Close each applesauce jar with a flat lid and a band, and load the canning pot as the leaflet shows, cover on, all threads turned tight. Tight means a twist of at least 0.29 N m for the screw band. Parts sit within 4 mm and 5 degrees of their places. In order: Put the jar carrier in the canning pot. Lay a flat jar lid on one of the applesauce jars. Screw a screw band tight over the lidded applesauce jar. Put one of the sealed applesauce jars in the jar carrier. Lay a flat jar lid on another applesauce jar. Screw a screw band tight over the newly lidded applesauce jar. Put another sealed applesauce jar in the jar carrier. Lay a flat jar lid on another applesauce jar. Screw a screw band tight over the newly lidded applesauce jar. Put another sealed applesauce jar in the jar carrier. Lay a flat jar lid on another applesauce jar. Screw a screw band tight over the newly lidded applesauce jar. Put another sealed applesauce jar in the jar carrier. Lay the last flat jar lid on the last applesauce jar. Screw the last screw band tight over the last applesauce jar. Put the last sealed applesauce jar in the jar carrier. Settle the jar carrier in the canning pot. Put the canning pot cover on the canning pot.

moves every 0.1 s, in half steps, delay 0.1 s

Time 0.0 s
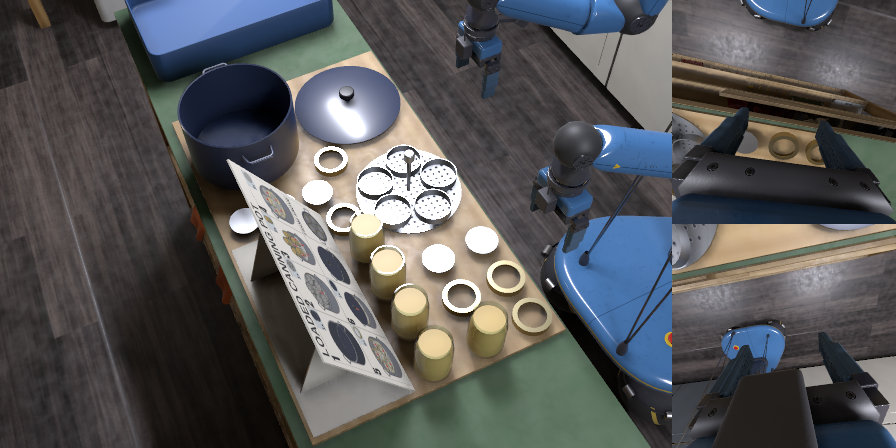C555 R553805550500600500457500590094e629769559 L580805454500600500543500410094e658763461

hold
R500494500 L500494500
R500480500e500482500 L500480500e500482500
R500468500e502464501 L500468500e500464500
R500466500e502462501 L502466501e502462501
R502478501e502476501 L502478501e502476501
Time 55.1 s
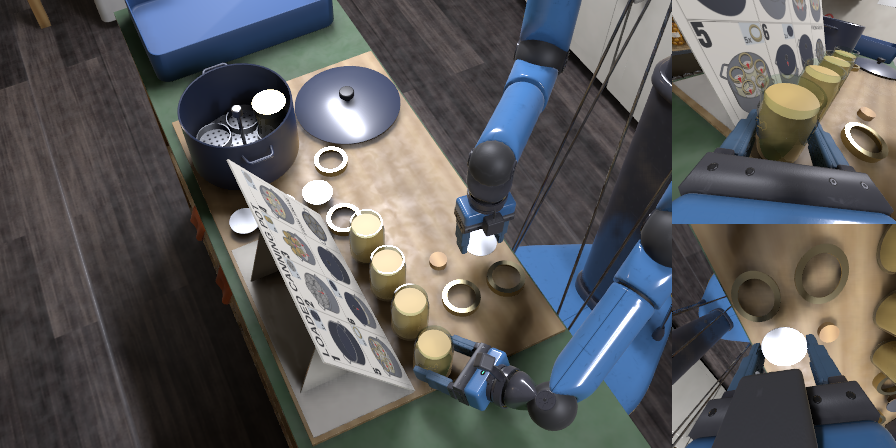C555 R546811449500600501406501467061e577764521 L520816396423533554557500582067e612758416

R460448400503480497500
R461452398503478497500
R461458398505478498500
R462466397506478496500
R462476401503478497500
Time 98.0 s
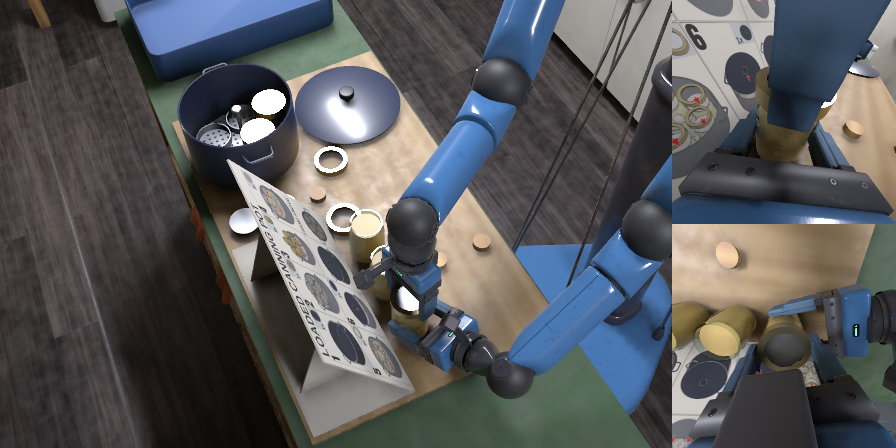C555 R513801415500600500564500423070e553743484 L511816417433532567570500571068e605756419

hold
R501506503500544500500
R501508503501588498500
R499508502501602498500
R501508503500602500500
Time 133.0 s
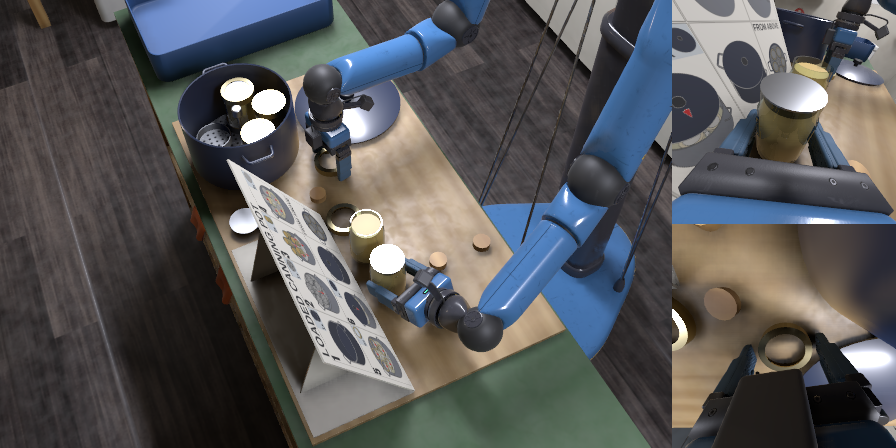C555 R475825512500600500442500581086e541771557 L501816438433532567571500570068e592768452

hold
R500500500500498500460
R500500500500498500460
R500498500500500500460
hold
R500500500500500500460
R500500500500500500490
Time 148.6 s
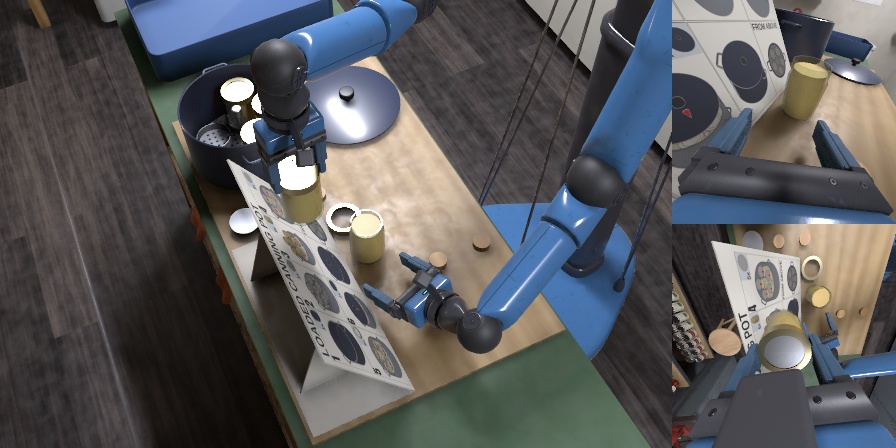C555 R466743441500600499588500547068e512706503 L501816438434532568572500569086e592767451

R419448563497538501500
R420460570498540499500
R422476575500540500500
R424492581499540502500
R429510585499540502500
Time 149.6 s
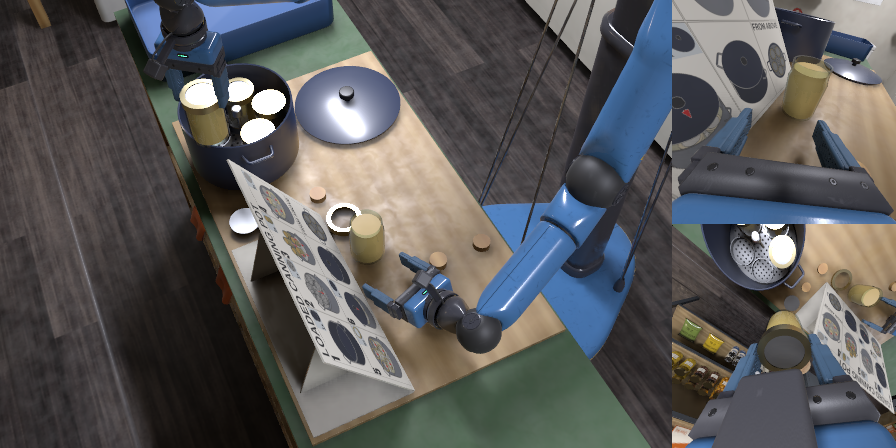C555 R426741482497600499596502474068e492705525 L501816438434532568572500569086e592767451

R481566585500540496500
R485566581500536496500
R488558569502528496500
R491546553502520496500
R495528533501512498500
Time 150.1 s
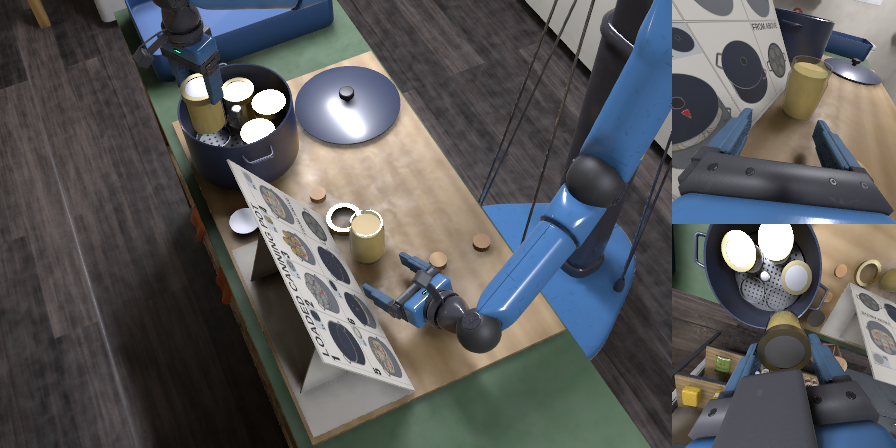C555 R420760504500600500582500442068e490720538 L501816438434532568572500569086e592767451

R501510513
hold
hold
hold
hold
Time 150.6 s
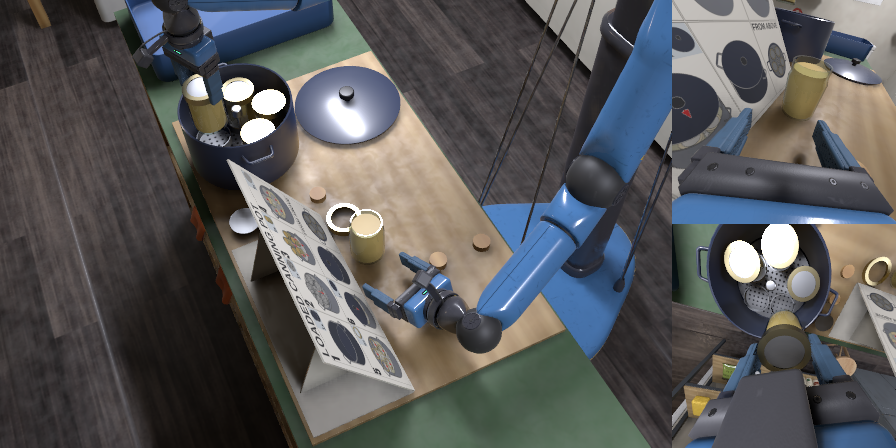C555 R419764508501600500578500438068e490722540 L501816438434532568572500569086e592767451

hold
R502494501 L502498501
hold
hold
hold
R507518505500502500500
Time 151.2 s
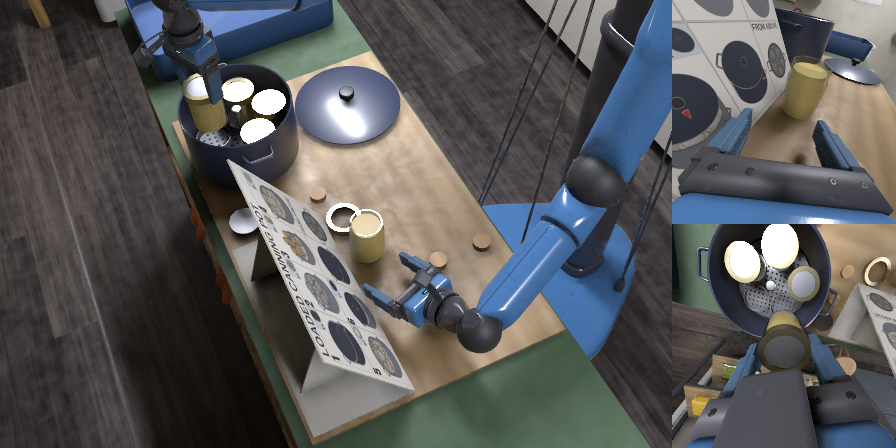C555 R419764509501600500578500438068e490722540 L501816438434532568572500569086e592767452

R511540511500504500500 L502498501
R509552510
R503552503
R502556501
R502556501
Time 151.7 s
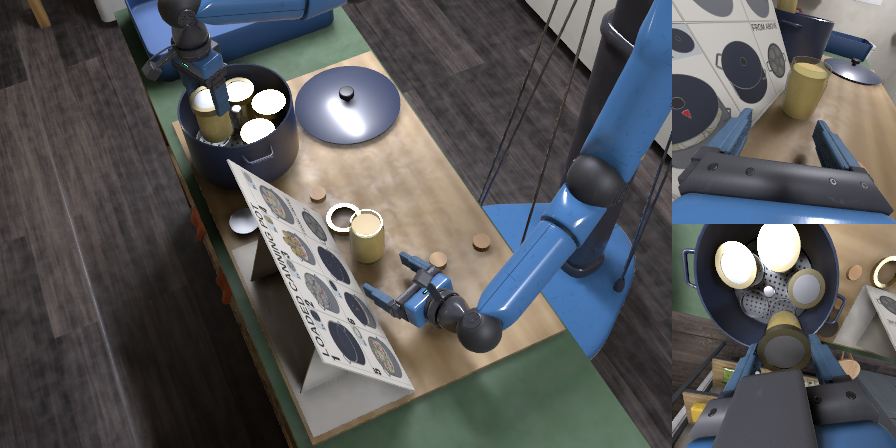C555 R420775510501600500577500437068e492728542 L502816438434532568572500569086e592767452

R502556501
R502554501
R502546501
R502538501
R502518501
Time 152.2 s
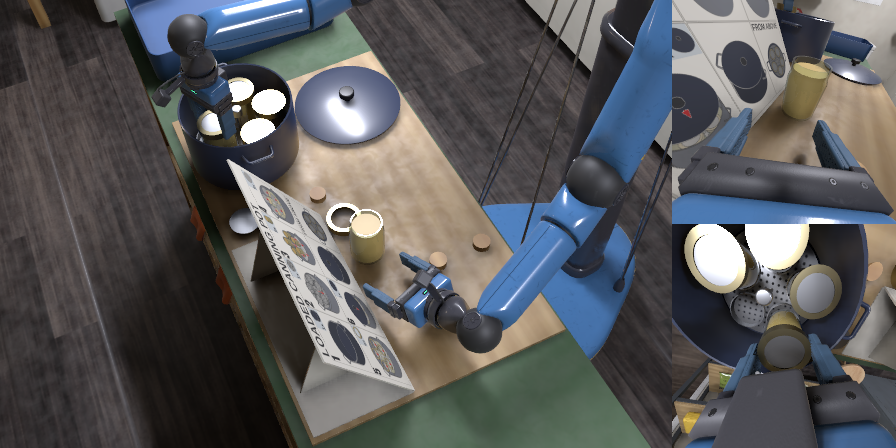C555 R420791510501600500577500437068e493730542 L502816438434532568572500569086e592767452

R502502501
hold
hold
R500504500
R499514497501502503500
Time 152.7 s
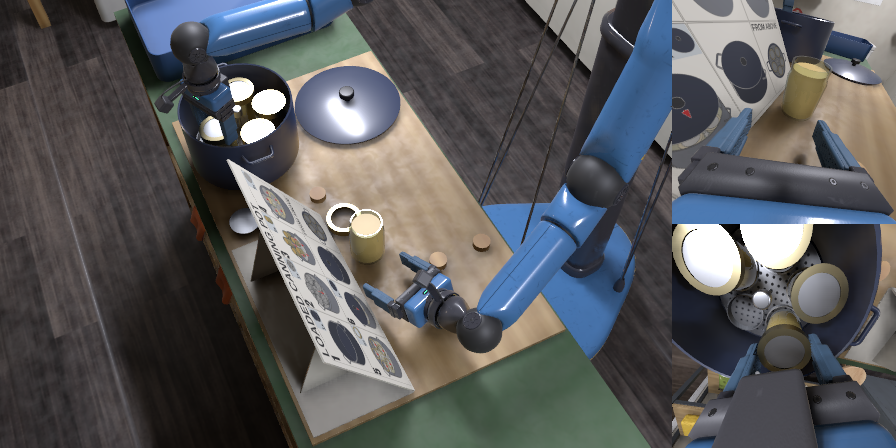C555 R420794510501600500577500437068e493730542 L502816438434532568572500569086e592767452

R501518498
R502518501
R502516501499500502500
R502512501
R502506501
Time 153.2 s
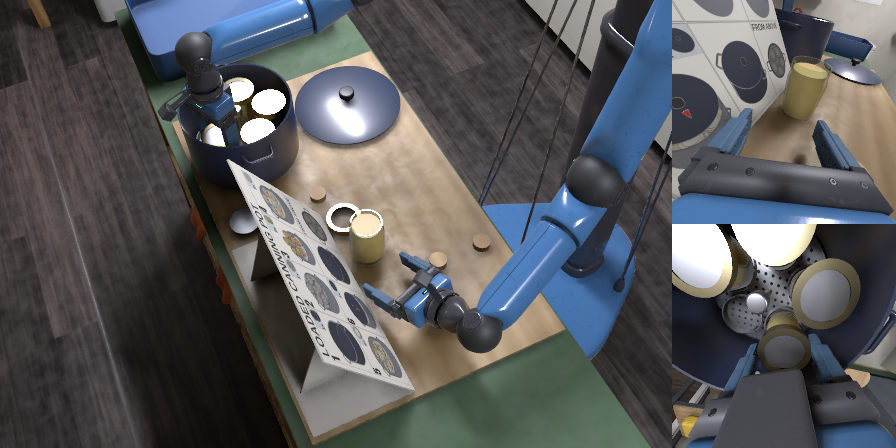C555 R420800510499600501577501436068e493730542 L502816438434532568572500569086e592767452

hold
hold
R502500501499500502510
R502500501499500502508
hold
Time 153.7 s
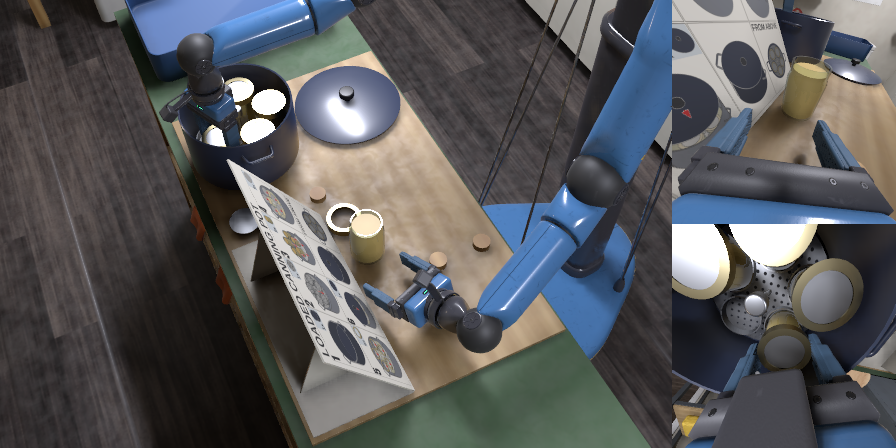C555 R420801510498600500577501436068e494730542 L502816438434532568572500569086e592767452

hold
hold
R500500500
R504484500501496498500 L503492514500504500500
R512456498501490498500 L508476538500510500500
R517446496502474501500 L505474550498512499500
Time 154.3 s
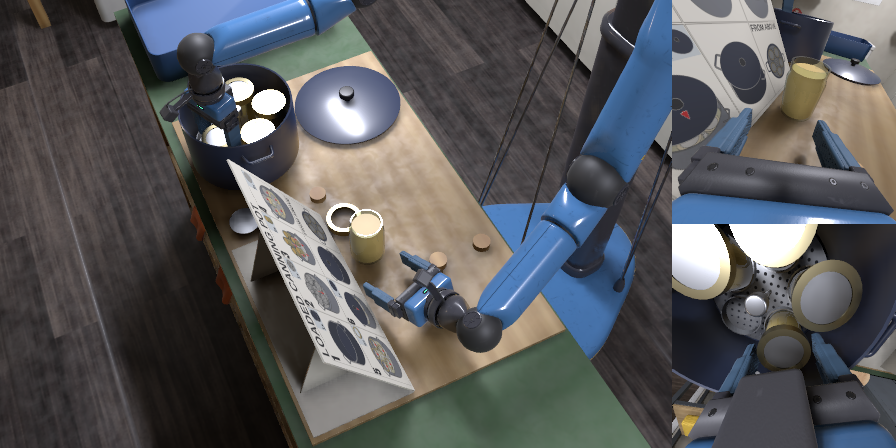C555 R420800510499600500578501437076e494731542 L502815439435532569573500569086e592768452

R518452493504452502500 L493484547500510500500
R515464489504436502500 L486494533502506501500
R509474484503430503500 L490500513
R509482480503428503500 L497500503500502500500
R508482477503428503500
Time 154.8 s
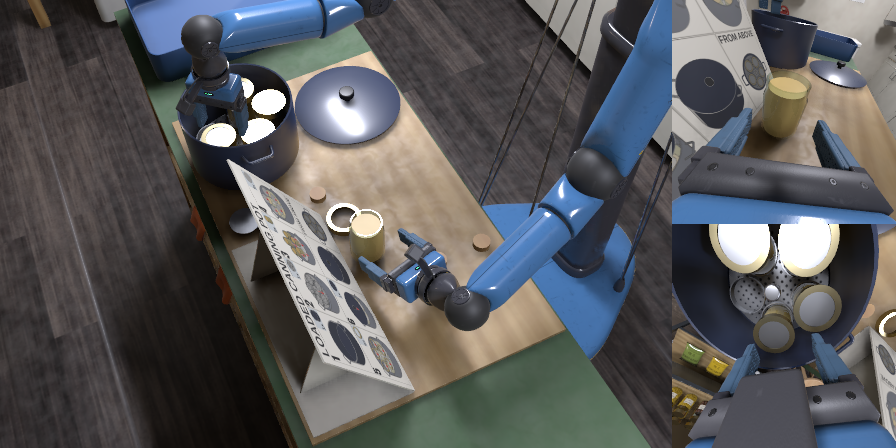C555 R424788508496600502598504479076e498737541 L500812449440532574578500563086e592769457

R508484475503428503500
R510488476503428503500
R508490475503428503500
R507492475504428502500
R506492472504428502500
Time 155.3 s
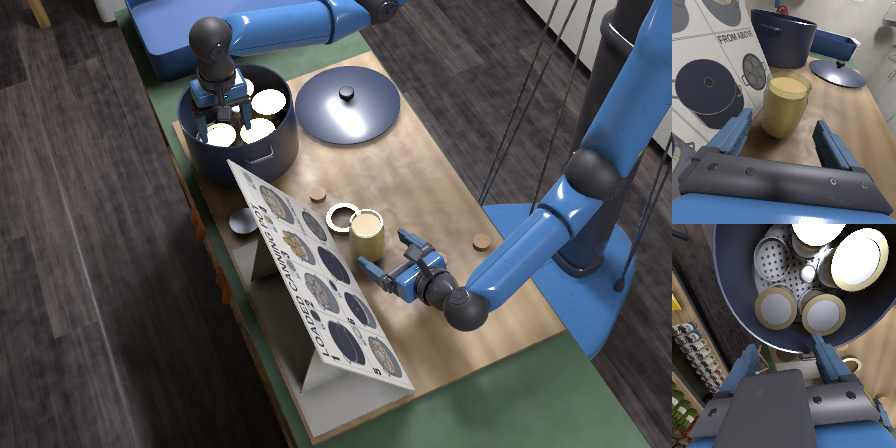C555 R427784501492600500588507547076e501738539 L500812449441532574578500562086e592769456

R506494472503428503500
R506494472502426505500
R507496473504426506500
R507496473504428506500
R506496470504428506500
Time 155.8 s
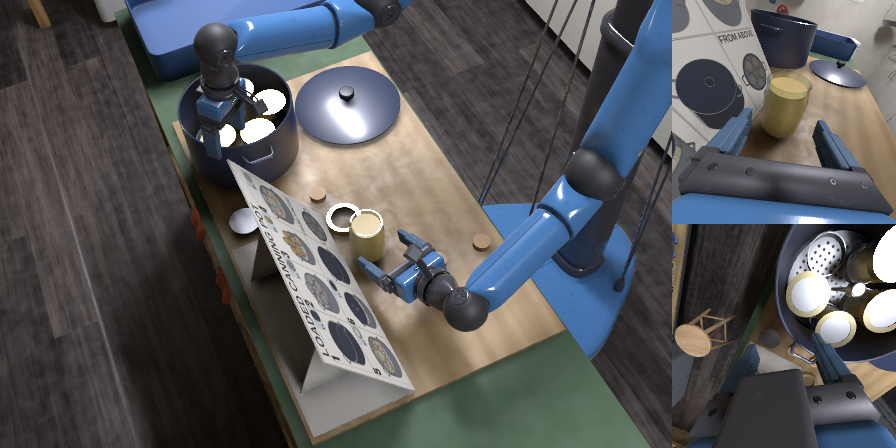C555 R428783493489599497536507593076e502738536 L500812449441532574578500562086e592769456

R504496469504428506500
R506496472505428504500
R506498472505430504500
R504500471504432506500
R500504470503440508500
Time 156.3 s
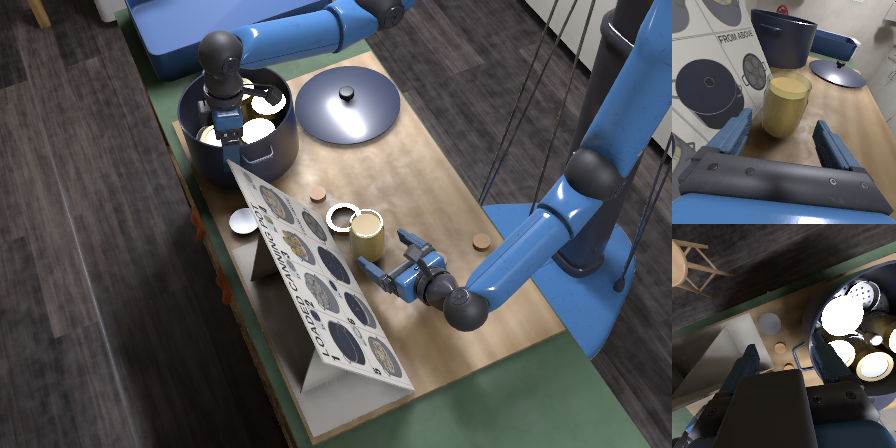C555 R430782485488599493468503595076e503737533 L500812449441532574578500562086e592769456

R494510467501456507500
R494512473500474504500
R497506488
R499500497499498502500
hold
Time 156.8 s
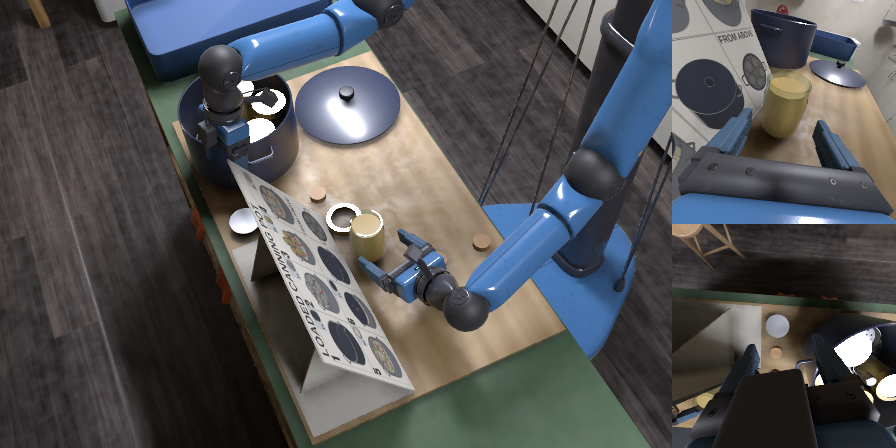C555 R429784478486599489437499577076e502734530 L500812449441532574578500562086e592769456

R502500501500500500500
hold
R500498500
hold
hold
R499500502 L501500498
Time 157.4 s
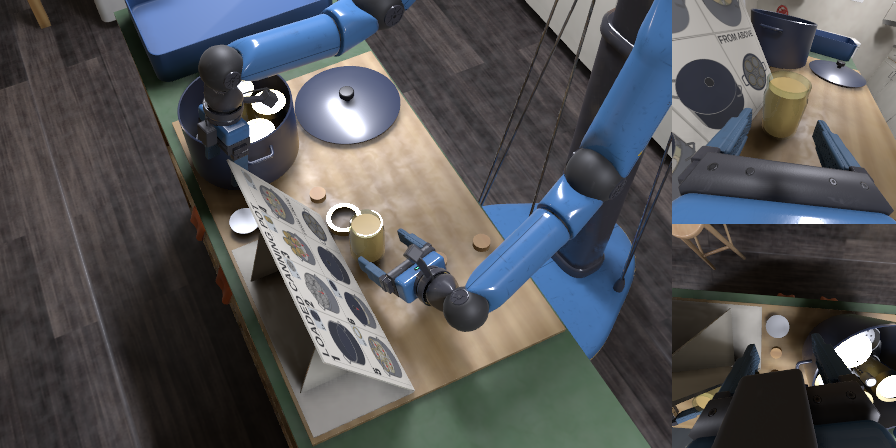C555 R429784478486598489436499577076e503734530 L500812449441532574578500562086e592769456

hold
R500500500
hold
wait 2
R500502500 L500498500
R500508500e498508499 Le503512503
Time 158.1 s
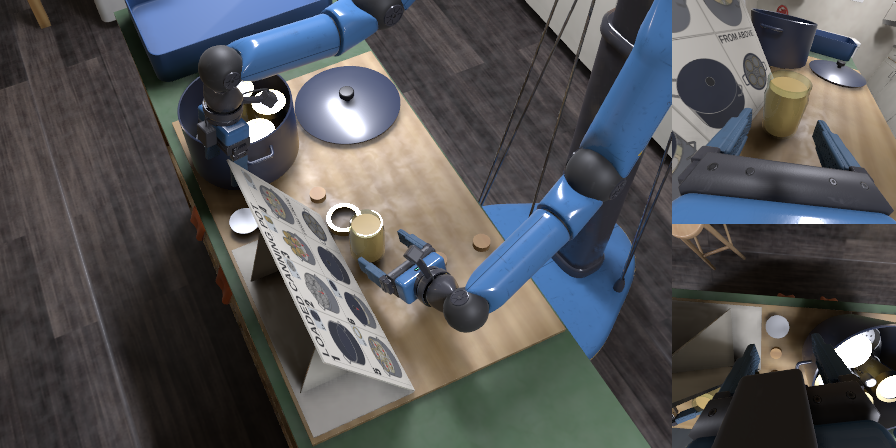C555 R429784478486598489436499577076e502734530 L500812449441532574578500562086e592769456

R500516500e500518500 Le505522504
R500522500e500526500 Le507530505
R500526500e500528500 Le507532505
R500532500e500534500 L500498500e507536505
R502536501e500536500 Le507540505
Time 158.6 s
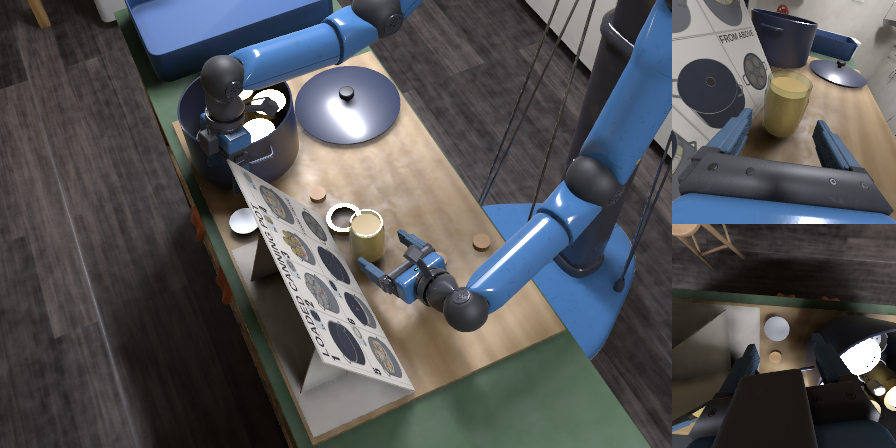C555 R429791478486598489436499577076e502739530 L500812449441532574578500563086e593775457

R502538501e500540500 Le507542505
R500538500e500540500 Le505542504
R500538500e500540500 Le503542503
R500536500e500538500 Le501540503
R500534500e500536500 Le502536501
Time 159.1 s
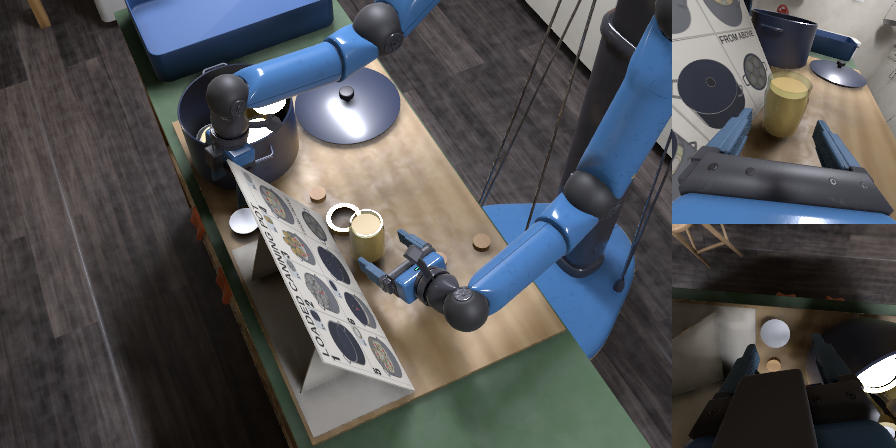C555 R429802478486598489436499577076e502749530 L500812449441533574578500563086e595786458

R500530500e500530500 Le502532501
R502524501e500526500 Le500526500
R502518501e500520500 L499502502e500520500
R500514500e500514500 Le500514500
L500500500
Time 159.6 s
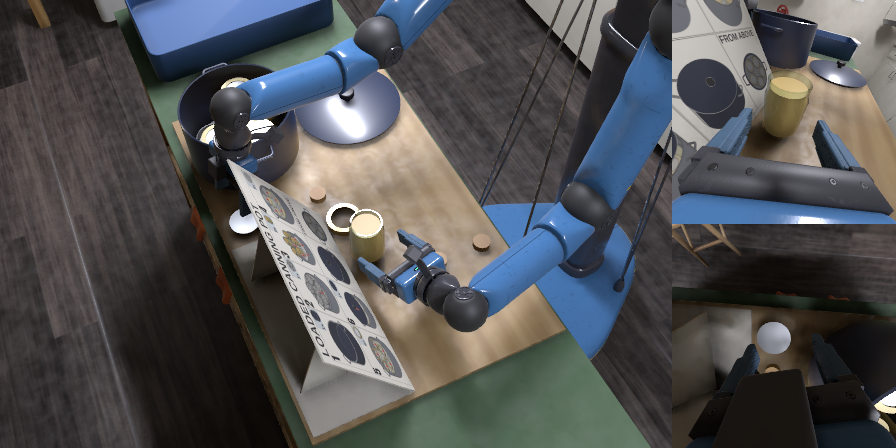C555 R429809478486598489436499577076e502758530 L500812449441532574578500562086e595795459

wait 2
L502500501
hold
R500500500500500500495
R487498494495498502500 L494504513
R471496486488496508500 L487508529
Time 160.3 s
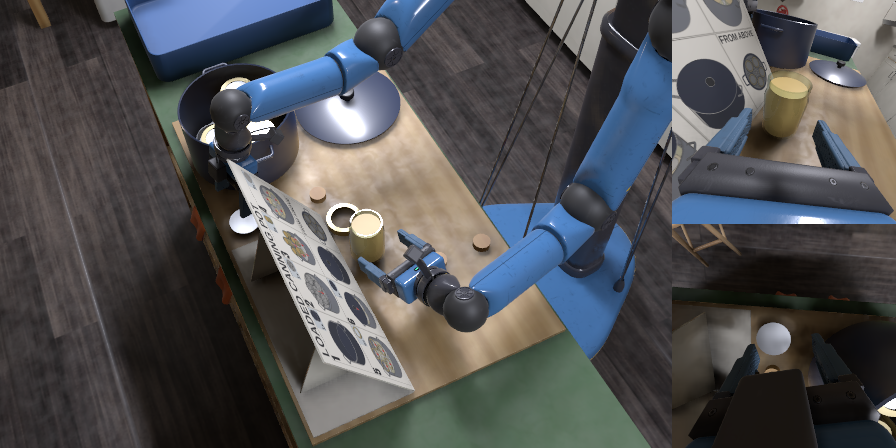C555 R429809478486598489436499577076e502758530 L500812449441532574578500562086e595795459

R480506485490498509500 L480512537501500498500
R507522488498500504500 L474516535
R525536491505502498500 L473514528500498500500
R531544494507502494500 L477512518499496502500
R527544498505502493500 L485508511
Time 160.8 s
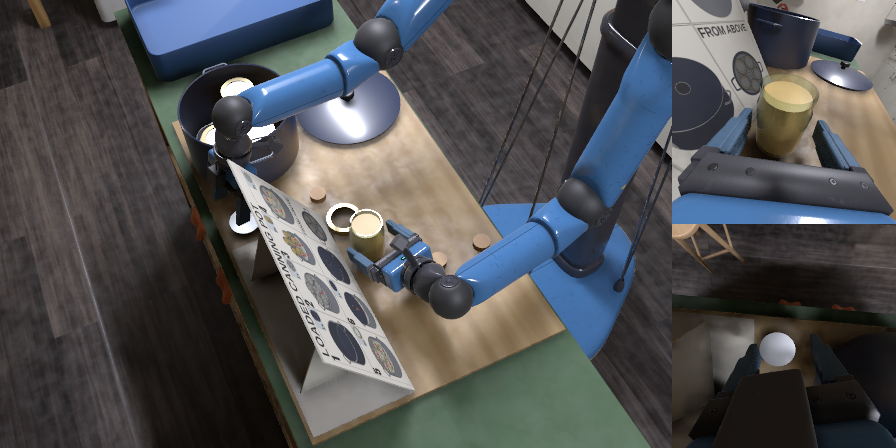C555 R428813474483597485436500577071e503759529 L494815457441532574578499563086e593796461

R522538501504500495500
R513524501503500497500
R504508500
hold
hold
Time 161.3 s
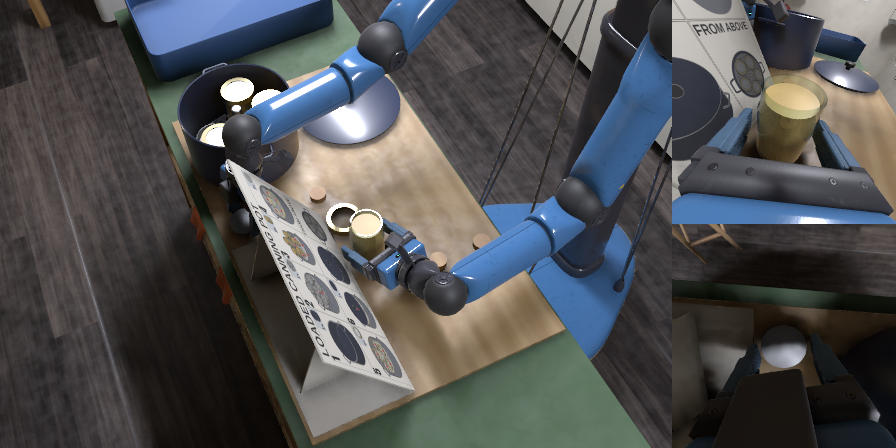C555 R432822474487599489436500577071e504759528 L492816459440532573577500564086e593796462

R500498500500500500487
hold
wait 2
R502500501
hold
hold
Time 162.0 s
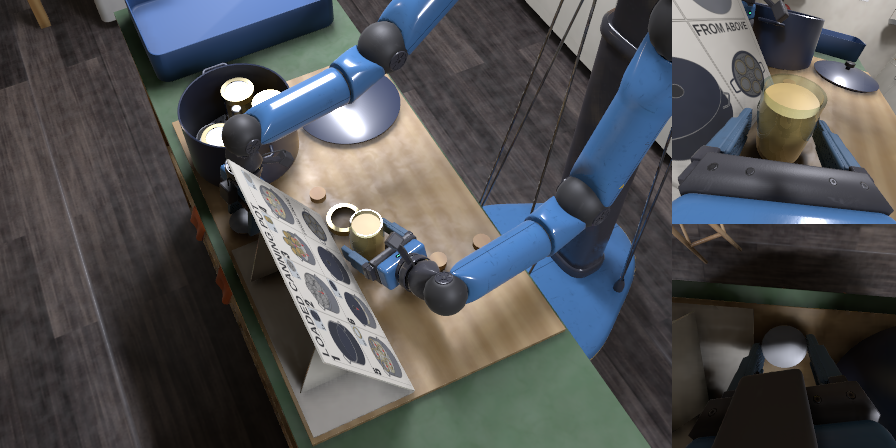C555 R432822474487599489436500577062e504759528 L492816459440532573577500564086e593796462

R493482501497500501496
R486458503496498505500
R481444505493496506500
R478440506492496503500
R480446507495496502500
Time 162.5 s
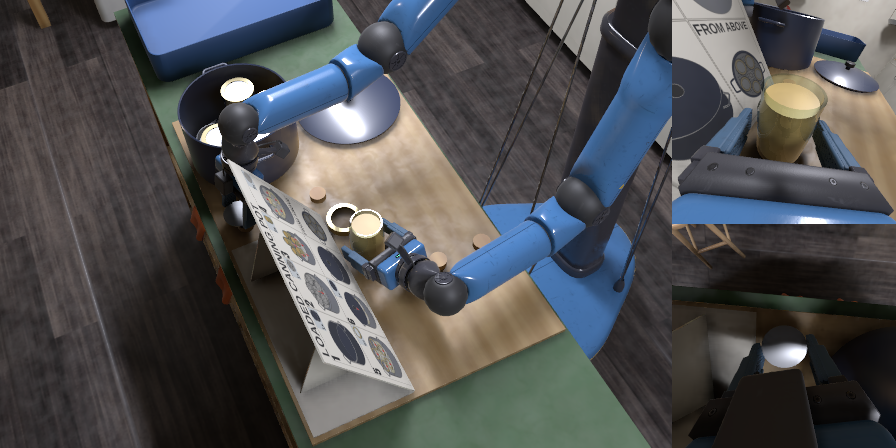C555 R430814474484598486435501576061e504760530 L492816459440532573577500564086e593796462

R483458508497496501500
R497488512503500497500
R515520515511506494500
R517526512511506494500
hold
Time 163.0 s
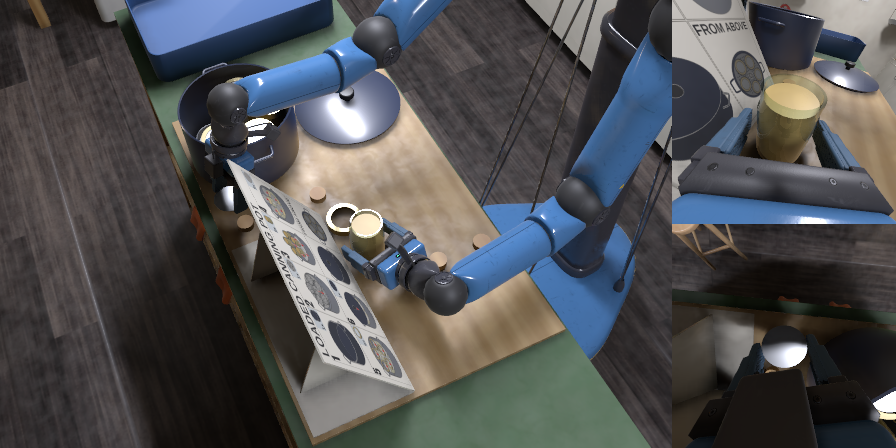C555 R428808477486598487435501576061e502758530 L492816459440532573577500564086e593796462

R502500501
hold
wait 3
R502500501
hold
hold
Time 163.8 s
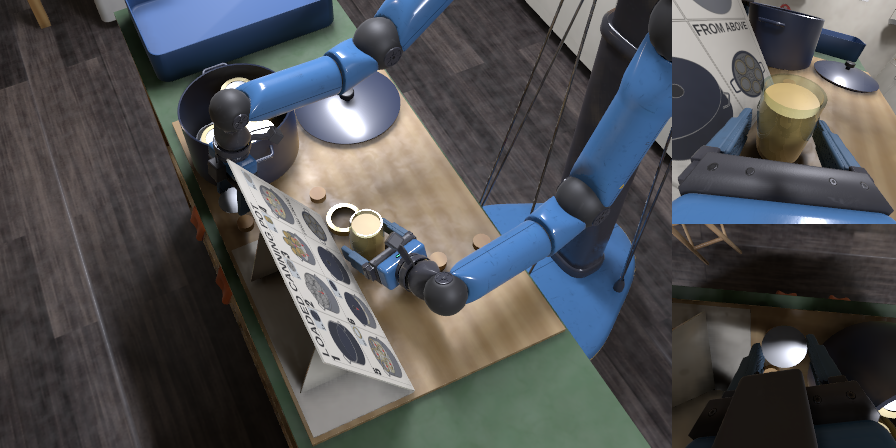C555 R429809478487599489436500577061e502758530 L492816459440532573577500564086e593796462

hold
R500498500
R501492498e500492500 L500500500e500492500
R500484500e500484500 Le500484500
R500476500e500478500 Le500476500
R502472501e500472500 L502502501e498472499
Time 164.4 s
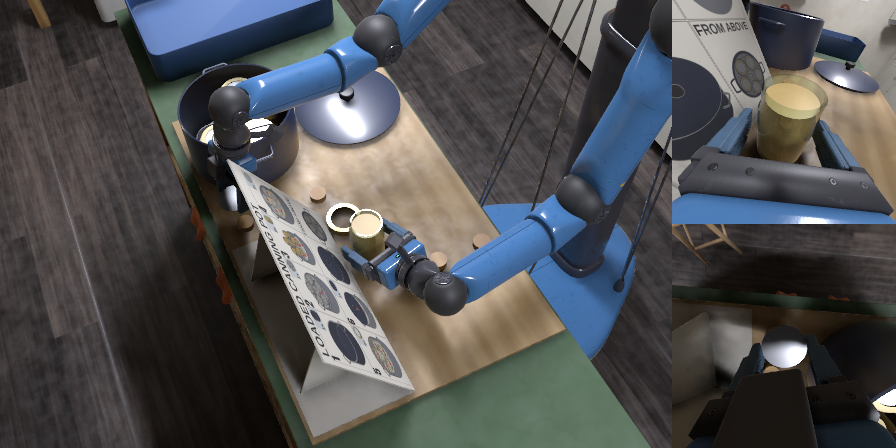C555 R429807478487599489436500577061e502756530 L492816459440532573577500564086e593794462

R502468501e500468500 Le498466499
R500466500e500464500 Le496462498
R500462500e500462500 Le494460498
R500460500e500460500 Le495458496
R502460501e500460500 Le493456495
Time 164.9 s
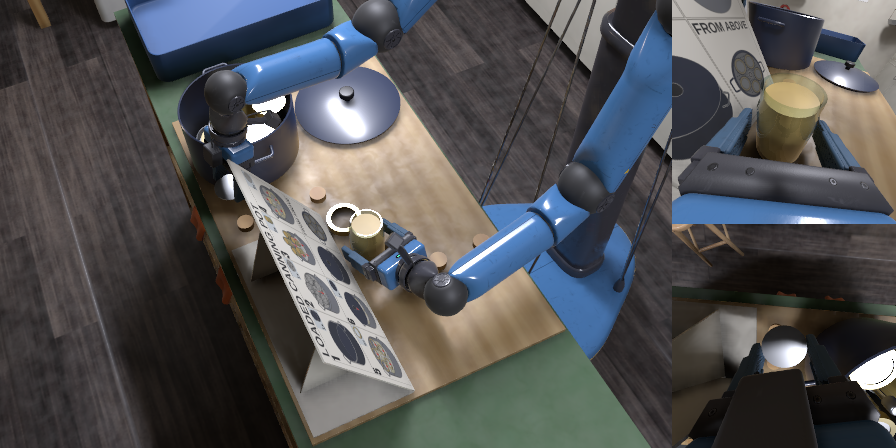C555 R429797478487599489436500577061e502747530 L492816459440532573577500564086e592784461

R502460501e500460500 Le492456494
R500462500e500462500 L500498500e492458494
R500468500e500468500 Le492464494
R500472500e500472500 Le493468495
R500478500e500478500 Le493474495
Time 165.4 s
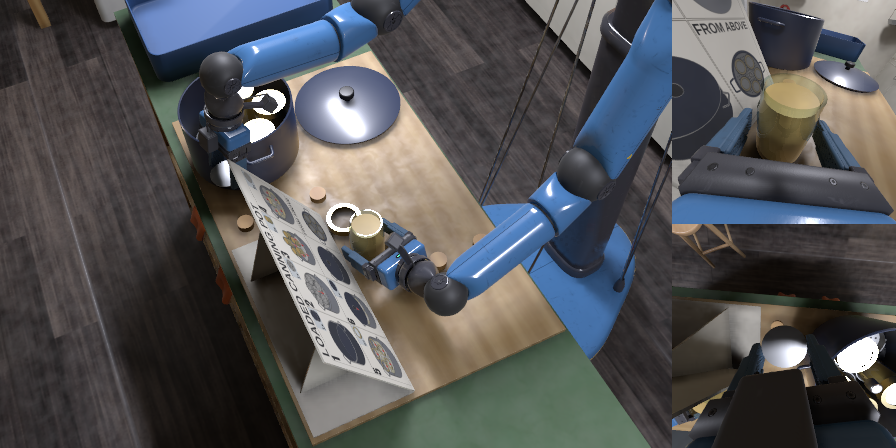C555 R429787478487599489436500577061e502737530 L492816459440532573577500564086e590773459

R500484500e500484500 L500498500
R500490500e500492500
Re500498500
hold
hold
L502498501500500500460
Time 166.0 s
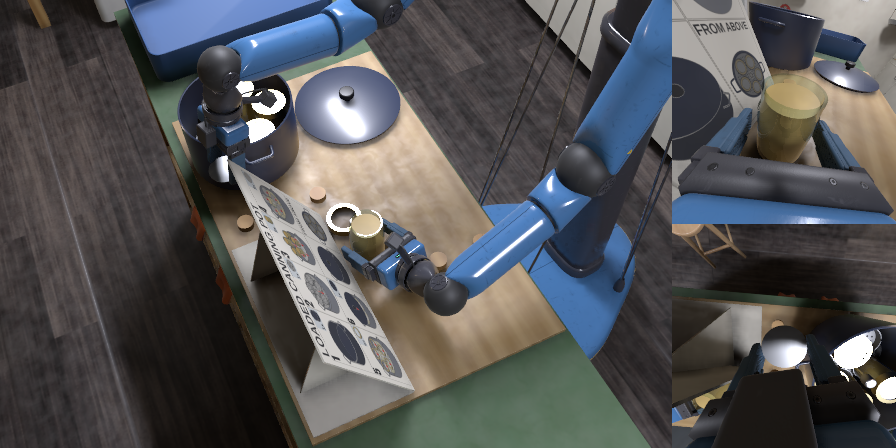C555 R429785478487599489436500577061e502733530 L492816458440532573577500564086e589769459

L502498501500500500460
L500498500500500500460
hold
L500500500
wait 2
L500498500500500500460
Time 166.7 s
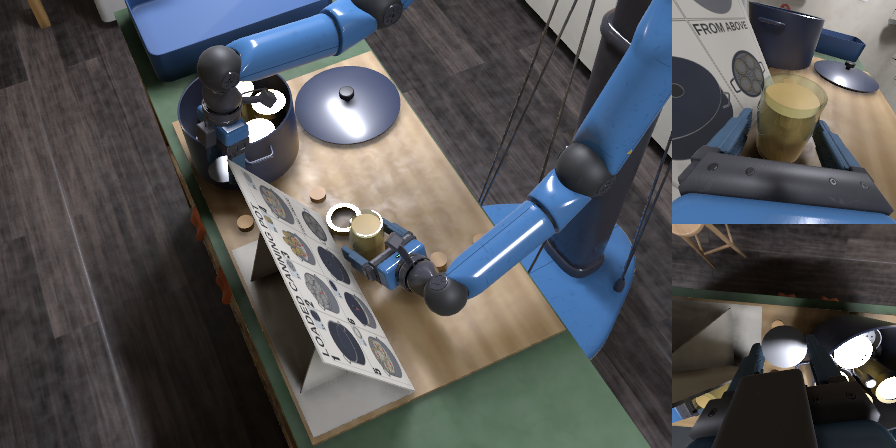C555 R429785478487599489436500577061e502733530 L492816458440532573577500564081e589769459

L500498500500500500460
L500498500500500500490
R506498502 L502496501500500500490
R528492510504492495500 L510484502500498500490
R559488519511480489500 L519470502500496500500
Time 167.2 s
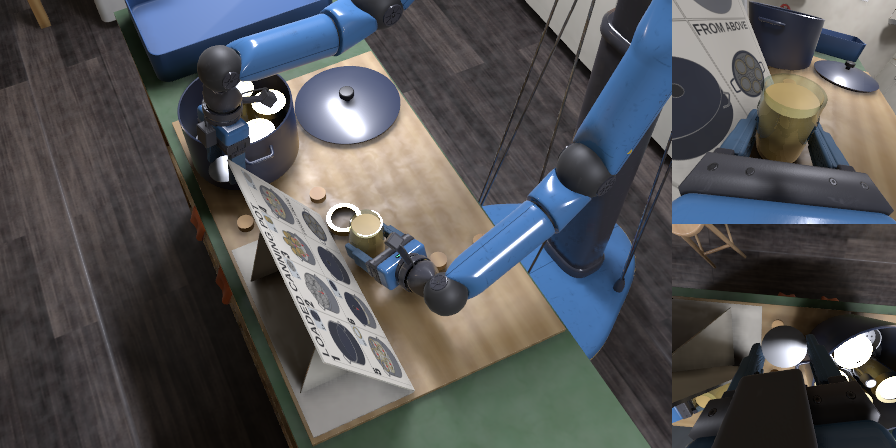C555 R429784478487599489436500577061e502734530 L492816459440532573577500564067e589769459

R590488519511468489500 L526478496
R613490509510456491500 L529496493500502500500
R619500486505450493500 L517512492
R616510463501452494500 L503520493501502503500
R608518446497454497500 L496516494501502503500
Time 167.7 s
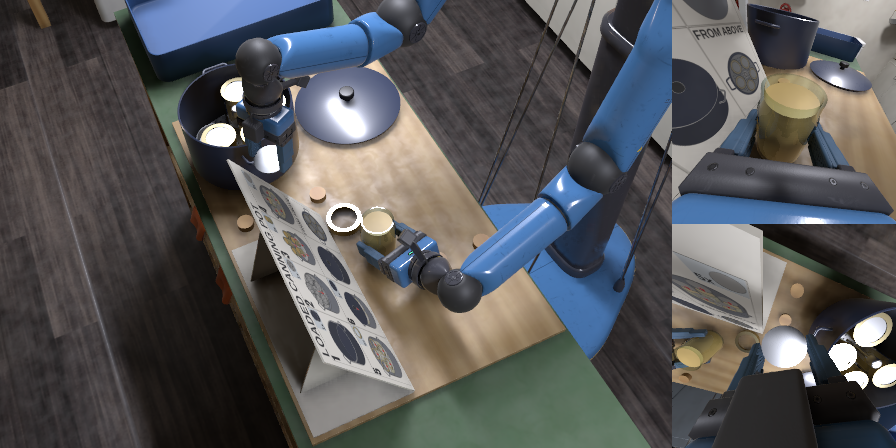C555 R454782480496600494414500551061e515748532 L498814458439533572577499564067e594771461

R600524434494454499500 L497506497500502500500
R598528429491454501500 L500500500
R596528428491456501500
R592526428493458501500
R586526432492458503500
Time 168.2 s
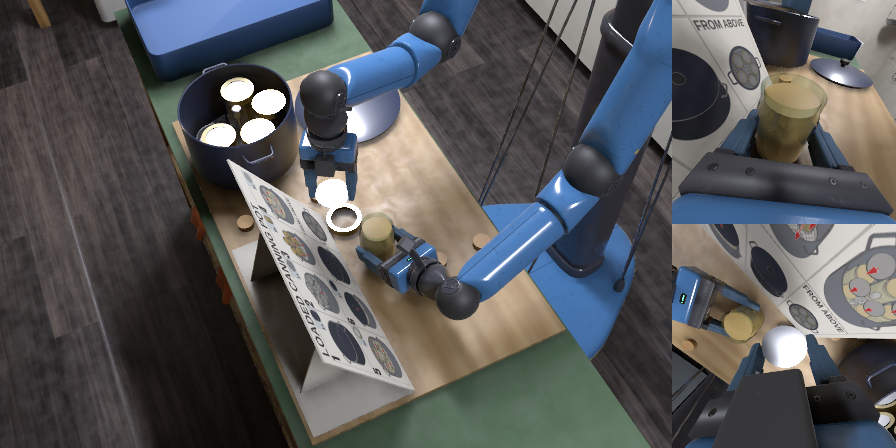C555 R482789462500599488401502510061e529756529 L497816457440532573577500563067e592770459

R572524444491466501500
R552520459494478499500
R527510479496490500500
R509502495
hold
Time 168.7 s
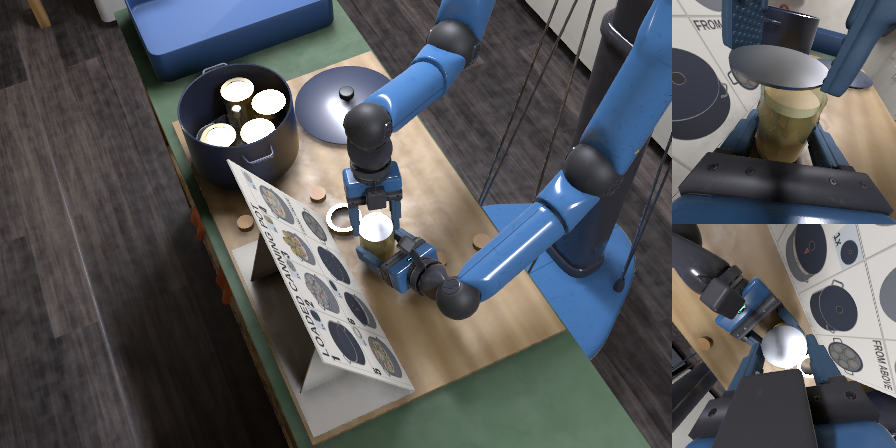C555 R499795449503599483401500484061e537757526 L497816457440532573577500564067e592770460

R499500502500500500500
R499500502
R500508515
R503516529500498500500
R501524529
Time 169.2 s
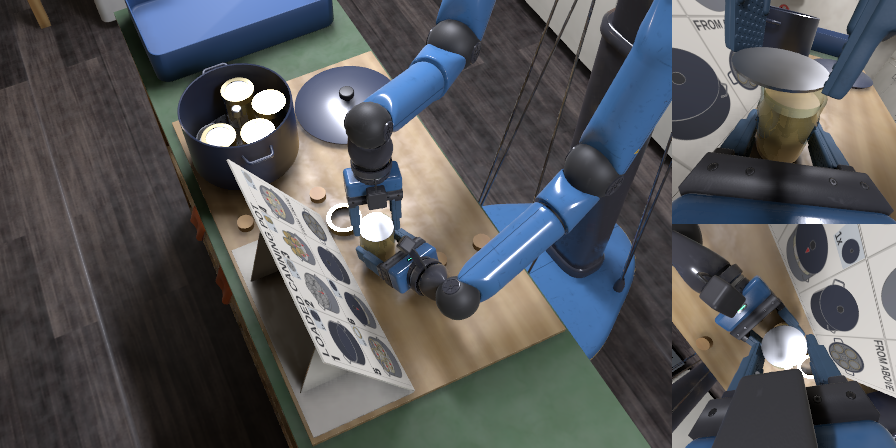C555 R499796450503598483401500483061e537758527 L497816457440532573577500564067e592770460

R500528520
R501518509502500501500
hold
hold
R500500500500500500500
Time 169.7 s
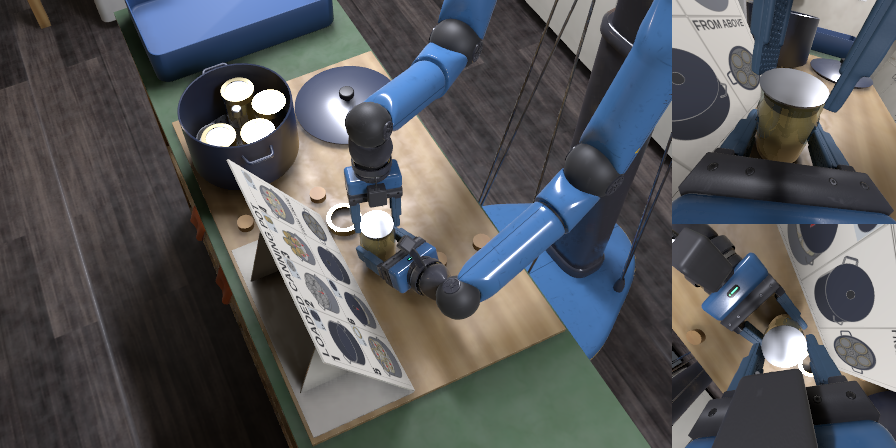C555 R499800455503599483402500483061e539761531 L497816457440532573577500564067e592770460

hold
hold
hold
R500500500500500500519
hold
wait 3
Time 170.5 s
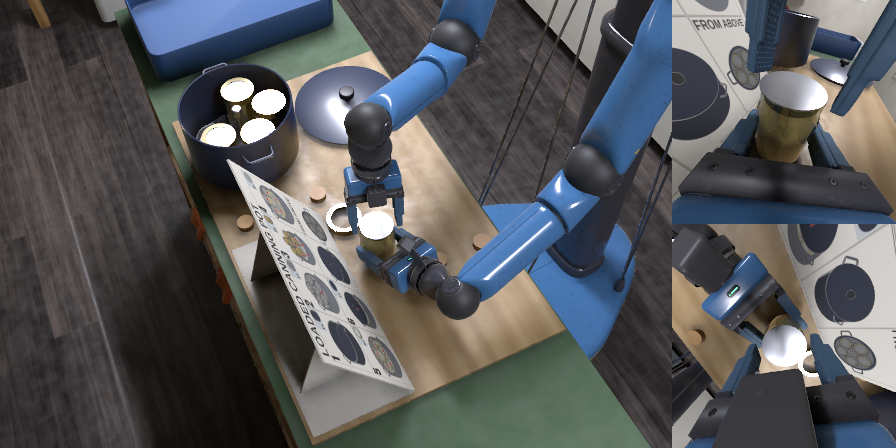C555 R499801455503599483402500483079e538761530 L497816457440532573577500563067e592770460

hold
R500496504500496500500
R498488519504482502500
R493486532507466503500
R486494533507448505500
R478504530504436506500
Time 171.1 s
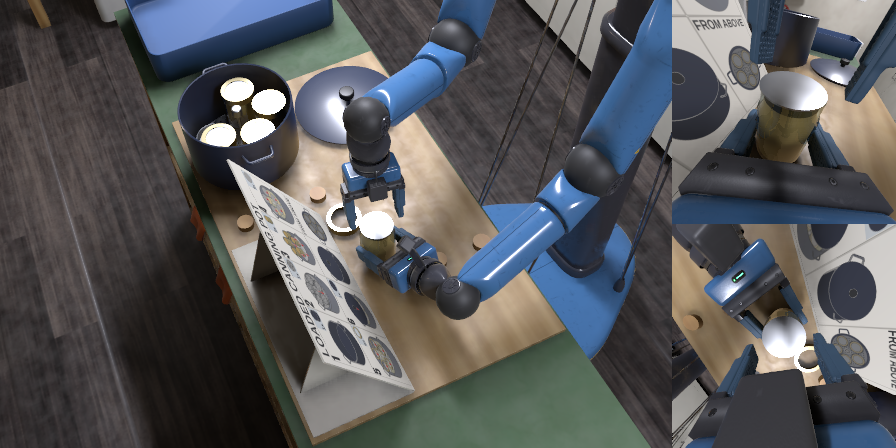C555 R498799459504599486405500469080e538761531 L497816457440532573577500563067e592770460

R474512526504430506500
R469518526503428508500
R466522529503428508500
R465524535503430508500
R465526537503430508500
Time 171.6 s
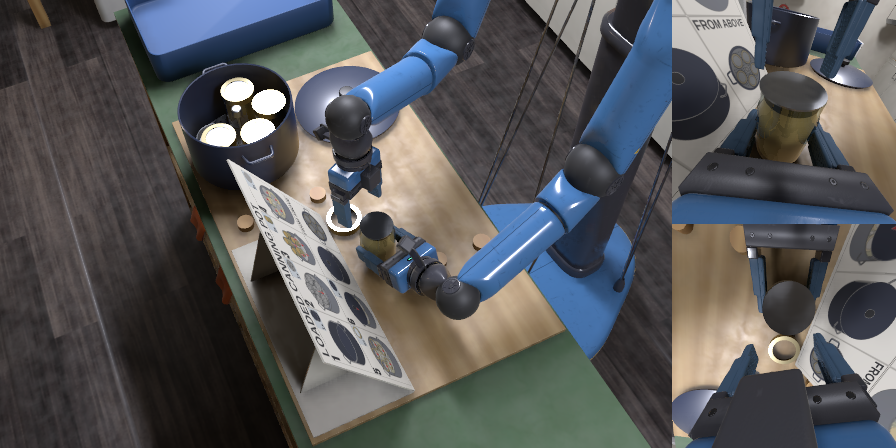C555 R490803466505600493444497417080e535761533 L497816457440532573577500563067e592770460

R469528537504430506500
R478530530507432505500
R487534520506438507500
R492540508504454506500
R496538500503472503500
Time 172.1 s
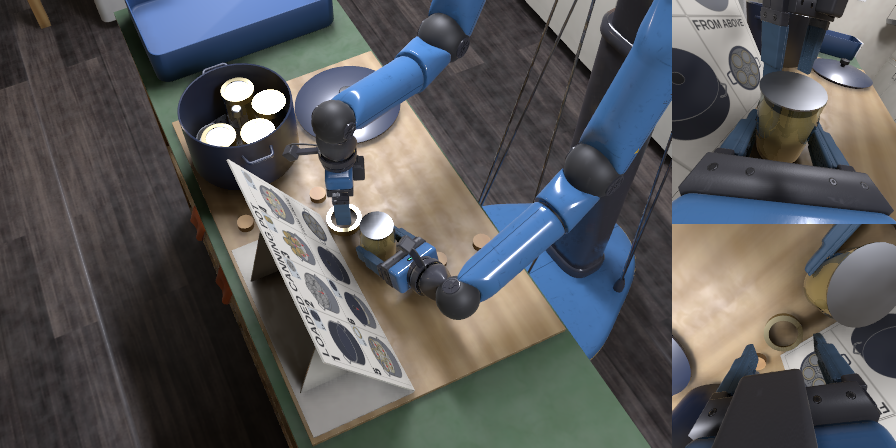C555 R483811475502600499506499400080e533762536 L497816457440532573577500563067e592770460

R499520497
R500504500
hold
R500500500500500500500
hold
hold
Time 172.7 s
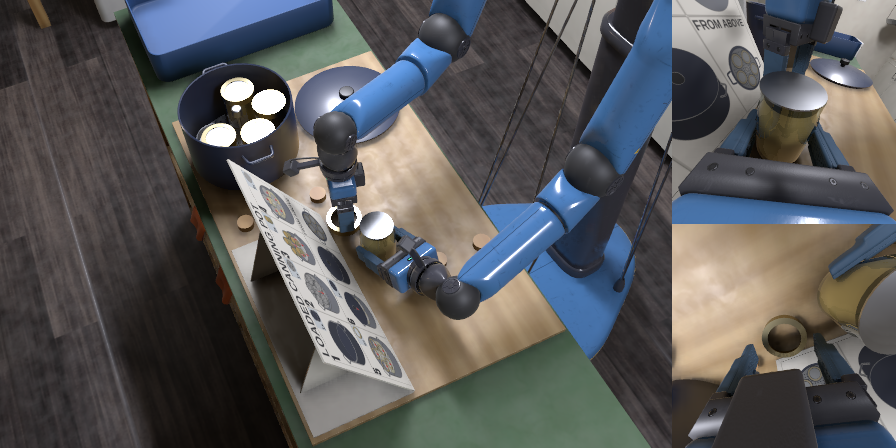C555 R482816475500600501518501402080e533761535 L497816457440532573577500563067e592770460

R502518501497500501505
R503534499
R500538500
R500530500
R500516500
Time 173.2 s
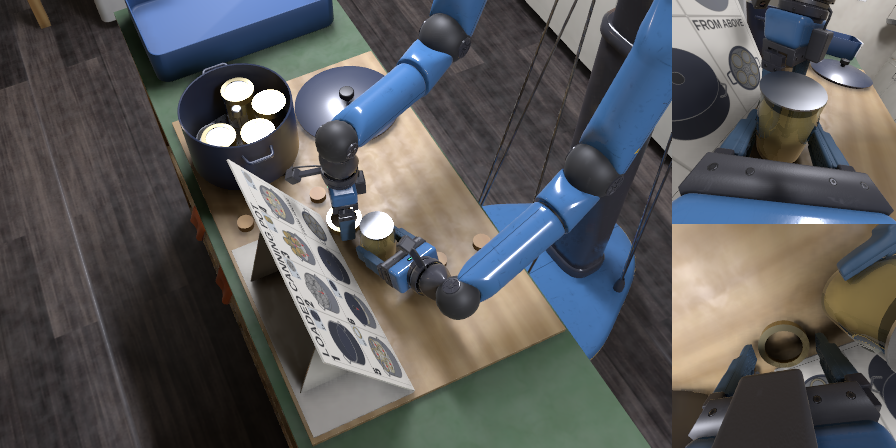C555 R482823474500600500519500402085e534762536 L497816457440532573577500563067e592770460

hold
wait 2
R500500500500500500460
R500500500500500500460
R500498500500500500460
R502498501500500500460
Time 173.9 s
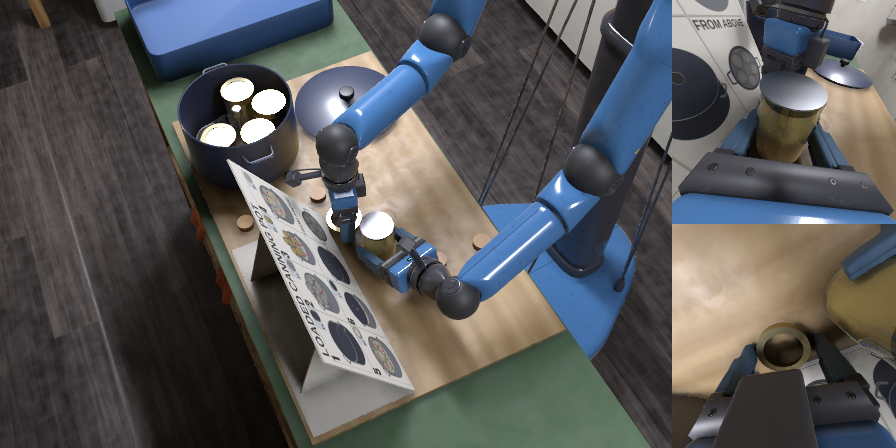C555 R482824474500600500519500402076e534762536 L497816457440532573577500563067e592770460

R502500501500500500460
R500500500500500500490
R500496500500500500490
R499474502500498500490
R497448501499496502500
